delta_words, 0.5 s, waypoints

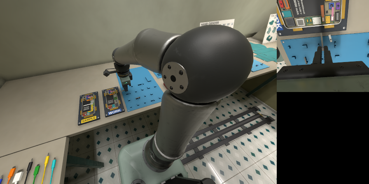R -81 441 402, 0 100 0, -33 0 94, 7. Camera 485, 0 76 65, 100 0 0

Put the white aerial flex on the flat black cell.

R left 66 down 12 near 50 tipaway 0 close 1
